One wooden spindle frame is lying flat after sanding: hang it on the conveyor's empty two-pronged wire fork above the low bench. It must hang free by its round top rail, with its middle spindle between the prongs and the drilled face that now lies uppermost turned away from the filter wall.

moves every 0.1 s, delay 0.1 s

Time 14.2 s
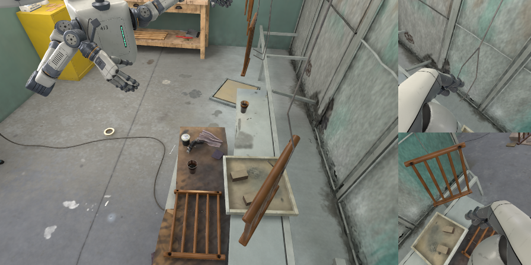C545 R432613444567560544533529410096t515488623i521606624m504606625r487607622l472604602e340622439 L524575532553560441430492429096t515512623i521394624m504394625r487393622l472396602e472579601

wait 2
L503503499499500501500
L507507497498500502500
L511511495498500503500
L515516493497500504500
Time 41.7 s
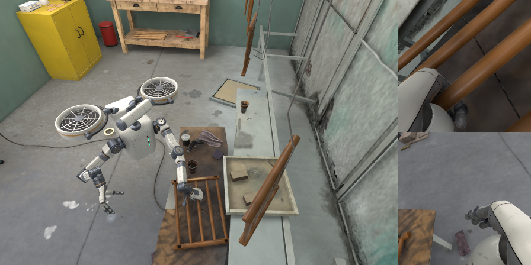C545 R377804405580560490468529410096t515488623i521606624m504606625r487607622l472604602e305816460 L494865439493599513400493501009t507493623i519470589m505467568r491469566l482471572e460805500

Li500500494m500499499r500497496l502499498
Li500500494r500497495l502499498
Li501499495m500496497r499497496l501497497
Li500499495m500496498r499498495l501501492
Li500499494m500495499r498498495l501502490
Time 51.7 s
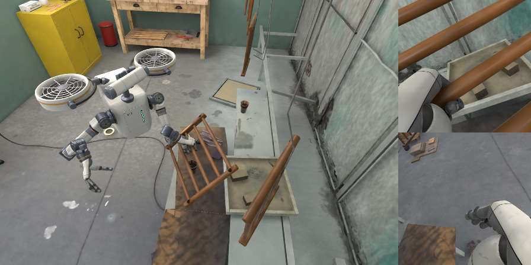C545 R377742405580560490468529410096t515488623i521606624m504606625r487607622l472604602e305754459 L489766470530592473405526484014t494488622i522458572m505461562r489464558l479465556e447782523

L512478522484496490500m500499502r501499501
L513479521484494490500t499501500m500499504r503499501l500497498
L514480520485493490500t498501500m500498505
L515479520485493490500t497501499m500495504r503497501
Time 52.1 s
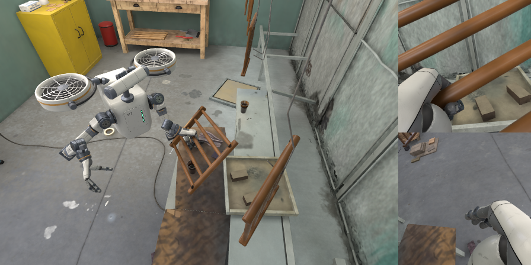C545 R377742405580560490468529410096t515488623i521606624m504606625r487607622l472604602e305754459 L495757480546578458411535470014t494489622i522460571m505462564r491463559l478464555e448786530

L516480519484493490500m500494502r501496501l501497498e507504517
L517479519484493490500t498501499r500496500l501496498e507503517
L517479519485493490500m499495500r497496499e509501516
L517477520485492490500e511500516
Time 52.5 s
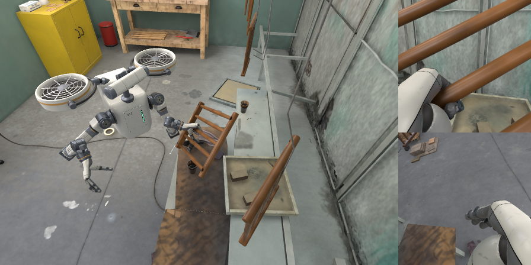C545 R377742405580560490468529410096t515488623i521606624m504606625r487607622l472604602e305754459 L503749487561560448421540453013t492488621i522460571m506461566r492462559l478463555e451787538

L518477520485492490500e510499514
L519476519485493490500m501499498r500500499l501499499
L520475521485492490500t498502500m501499497
L521473522485492490500t498501499m502498495r499501499l500499498
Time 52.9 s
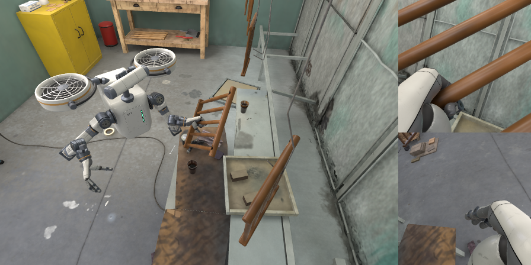C545 R377742405580560490468529410096t515488623i521606624m504606625r487607622l472604602e305754459 L511738496574539445433539436014t491489621i522460570m505461564r490463559l478463555e454787543

L522472523485492490500t497500499m501496497r499499499l500498497
L523471524485492490500r498498499l500497496e513494504
L524468526485492490500m500494501r499496500l501497497
L524466528485493491500m499493503r499495501l502496498
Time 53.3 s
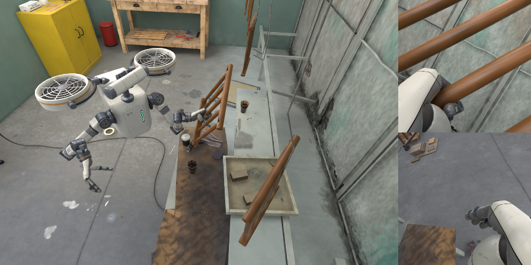C545 R377742405580560490468529410096t515488623i521606624m504606625r487607622l472604602e305754459 L522725507585514449447532421014t488490620i522461569m506461562r489463558l477464554e459785545

L524466529486493492500
L525465532487493492500m499498501r501499501l502498501e519487499
L524466532489494493500r502500500e521485501
L523465533490494494500t499500500m499498500r502500499l501498500e522485501
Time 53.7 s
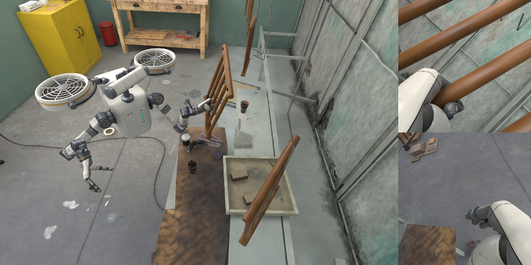C545 R377742405580560490468529410096t515488623i521606624m504606625r487607622l472604602e305754459 L533710520590493457459522411014t488489620i522460570m505461564r490463559l478463555e466780545

L522466534491495495500m499496499r501499498l500498498e522482500
L521466536493496496500m499495500r500498498l500497497
L520466537495496497500m500495500r499497498l500498496
L517468535496497498500
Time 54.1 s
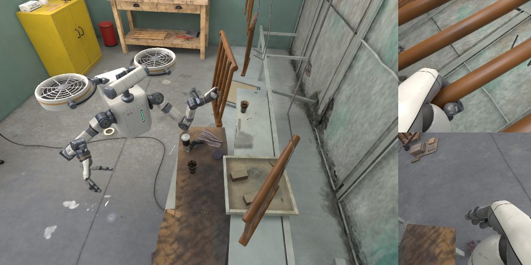C545 R377742405580560490468529410096t515488623i521606624m504606625r487607622l472604602e305754459 L542695536591479465467513407014t487489620i522460569m505461563r491463558l478463555e475771546

L515472533498498499500
L511479526499499500500m501498501r499499502l502499500e515484513
L507487516r498499503l503498500e510489512
L503492508m501496501l503497500e506493506
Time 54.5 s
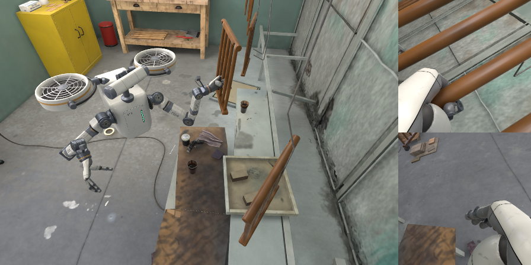C545 R377742405580560490468529410096t515488623i521606624m504606625r487607622l472604602e305754459 L548685549591475468470510405014t487489620i522460569m506461564r490463558l478464555e481765550

L501496502r498498502l502496499e502498502
Lm500494501r499497501l502496498e501500500
L500499499502500501500m499494501r500497499l501497497
hold
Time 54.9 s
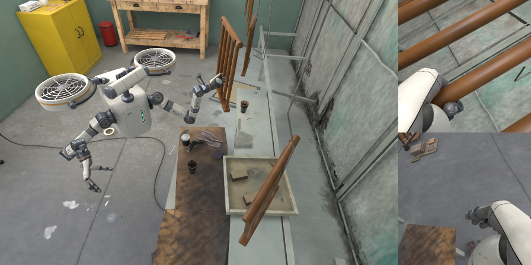C545 R377742405580560490468529410096t515488623i521606624m504606625r487607622l472604602e305754459 L548684550591475468470510405014t487489620i522460569m506460564r489462560l479462556e482764551

L500498500502500501500
L502498499
L506500498501502501500
L514502495501505501500m500499499r501500498l500500498
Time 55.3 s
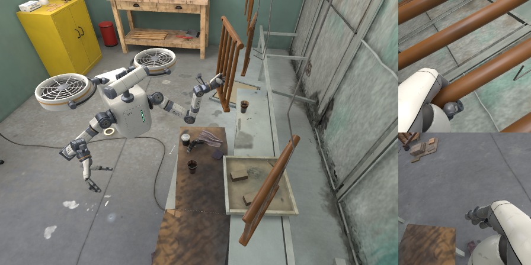C545 R377742405580560490468529410096t515488623i521606624m504606625r487607622l472604602e305754459 L549684550591476467469512406014t487489620i522460569m505460564r490462560l478463555e482764551

L523503493501507500500r501500497
L530504491500509500500m500498498r502500497l499500497
L536505489500511500500m500496498r501499497l500498497
L538507489500512499500m500495500r500497499
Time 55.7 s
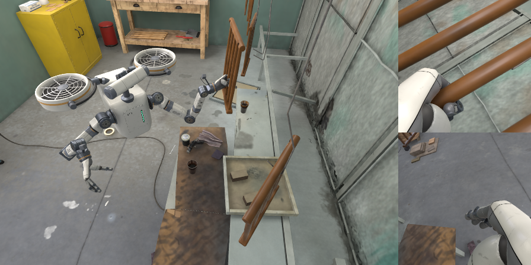C545 R377742405580560490468529410096t515488623i521606624m504606625r487607622l472604602e305754459 L560686546587475457458512410013t487490620i522461568m506462563r491464557l477464554e482763553

L539508490500511499500m500494502r499496500l502496498
L538509492500508500500e506490508
L538510492500505500500m500498501r499499502l502499500e507487504
L536514494m500498501r499499502l502498500
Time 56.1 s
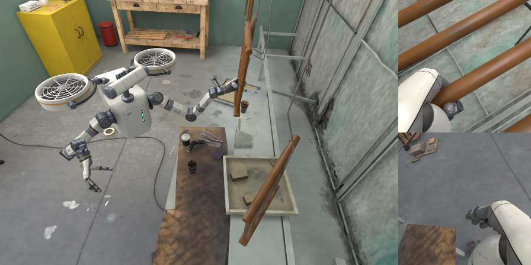C545 R377742405580560490468529410096t515488623i521606624m504606625r487607622l472604602e305754459 L577691542579473445446512417014t487489620i522460568m506461564r491462558l478463555e485759555

L534517495501501501500m499497501r498499503
L527519496m499495501r498498502l501497498
L517520497m499494501r498497501
L508516498r499497499l500497496
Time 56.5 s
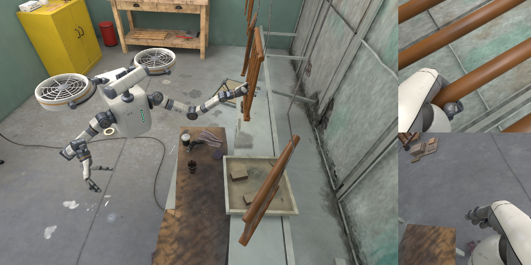C545 R377742405580560490468529410096t515488623i521606624m504606625r487607622l472604602e305754459 L590699540578473443444512418014t487489620i522461568m505461564r489463560l478463556e486757552

L503510499m500494501r501497498
L501504500
hold
hold
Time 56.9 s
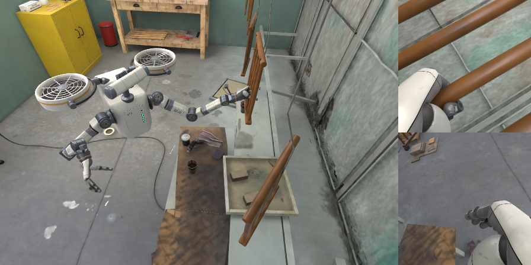C545 R377742405580560490468529410096t515488623i521606624m504606625r487607622l472604602e305754459 L592704540578473444445512418014t487489620i522460569m505460564r490462559l478463555e485758551

L500498499
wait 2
L500499500
L500500500
L501502499
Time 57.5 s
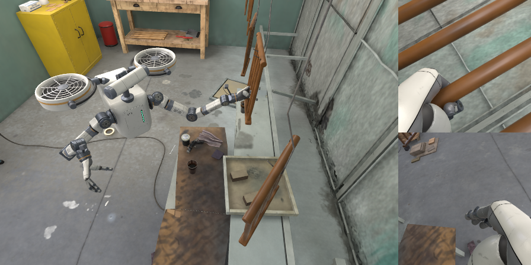C545 R377742405580560490468529410096t515488623i521606624m504606625r487607622l472604602e305754459 L592704540578473444445512418014t487489620i522460569m505460564r490462559l478463555e485758551

L502503499500500500500
L502504499
L501503500
L501503500
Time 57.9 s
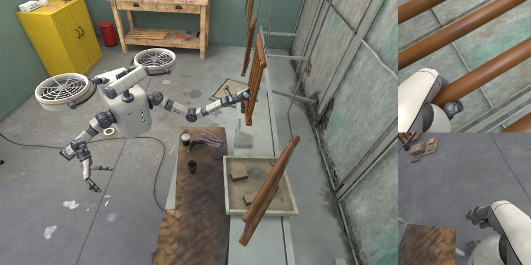C545 R377742405580560490468529410096t515488623i521606624m504606625r487607622l472604602e305754459 L592706540578472444445512417014t487489620i522460569m505460564r490462559l478463555e485758549

L502504499500500501500
L502504499
L502503500
L502502500
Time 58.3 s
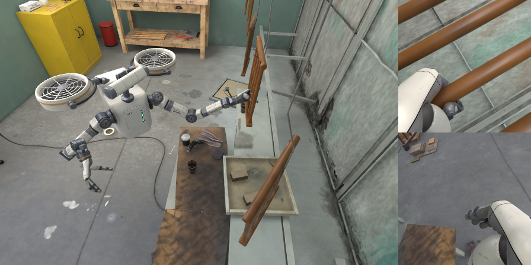C545 R377742405580560490468529410096t515488623i521606624m504606625r487607622l472604602e305754459 L593709540578472444445511417014t487489620i522460569m505460564r490462559l478463555e485759548

L502503499
L502503499
L502503499
L502504499
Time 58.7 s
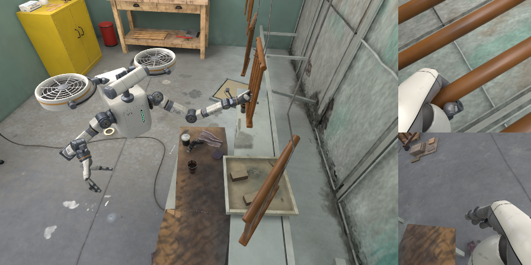C545 R377742405580560490468529410096t515488623i521606624m504606625r487607622l472604602e305754459 L594710540578471444445511417014t487489620i522460568m505460564r490462559l478463555e484759547

L500498500501500501500
hold
hold
hold
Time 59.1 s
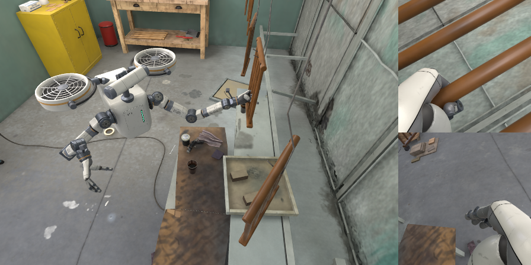C545 R377742405580560490468529410096t515488623i521606624m504606625r487607622l472604602e305754459 L594710540578472444445511417014t487489620i522460568m505460564r490462559l478463555e484759548

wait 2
Lt503501501i500502499m500500503r500501502l502501502
Lt528498505i499502527m500493539r499496538l503502527
L499499500500499500500i499478553m499461561r497459562l497483550
L500499499t522497503i499464552l493471548
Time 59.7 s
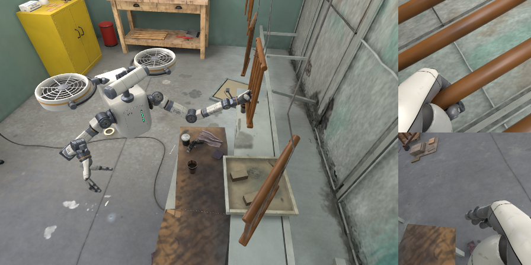C545 R377742405580560490468529410096t515488623i521606624m504606625r487607622l472604602e305754459 L594709540578471445445512417014t508488624i521463596m505456601r489460596l481466582e485758547

L501504499500500501500m499466524
L500503499t502498500
Lt500503500
Lt501494500i500502499m500504499l500482501
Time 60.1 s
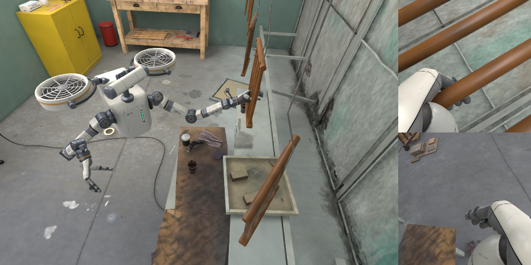C545 R377742405580560490468529410096t515488623i521606624m504606625r487607622l472604602e305754459 L594710540578471445445511417046t515486625i521428626m504422625r487422621l472437609e484759547

Lt502476495i500511497m500508498
Lt500498500i500494500m500499500l500487500
Ll501496499
hold
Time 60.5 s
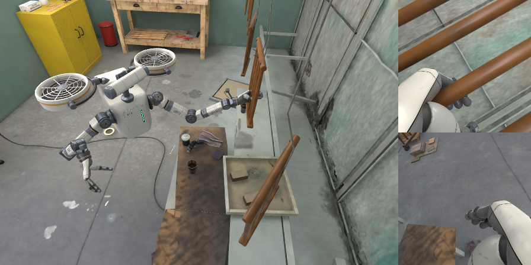C545 R377742405580560490468529410096t515488623i521606624m504606625r487607622l472604602e305754459 L594710540578472444445511417039t515479624i521426625m504424625r487422621l472421609e484759547

hold
Ll500499500
hold
Lt500501499
hold
hold
Lt500502500
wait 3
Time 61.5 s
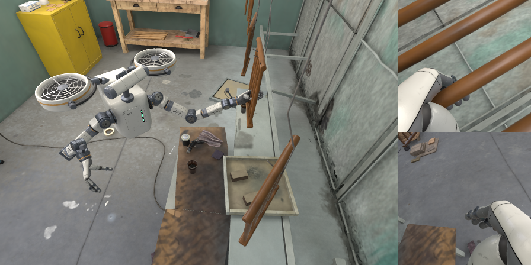C545 R377742405580560490468529410096t515488623i521606624m504606625r487607622l472604602e305754459 L594710540578472444445511417047t515484624i521422625m504422625r487422621l473420609e484759547

hold
L500501500
L500502500
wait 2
L500500500
L499500501500498500500t500501501
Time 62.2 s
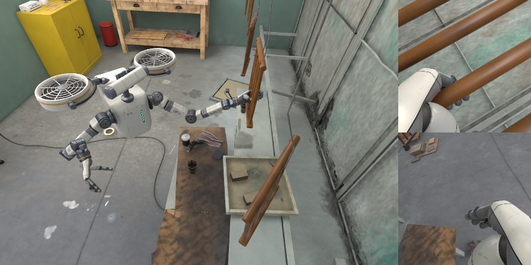C545 R377742405580560490468529410096t515488623i521606624m504606625r487607622l472604602e305754459 L594711540578472444445511417047t515484624i521422625m504422625r487422621l473420609e484759547

L497501503500496500500
L494502506500492500500
L490504510500488500500
L483506513500485500500t500499500
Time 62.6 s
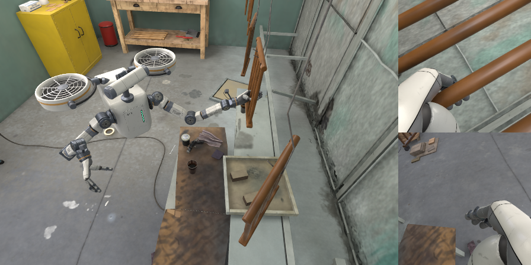C545 R377742405580560490468529410096t515488623i521606624m504606625r487607622l472604602e305754459 L592711542583472451453511413048t515485625i521422625m504422625r487422621l473420609e482760538

L476509517500484500500
L468512518500488500500t500499499
L461514517500493501500
L458513515501496504500
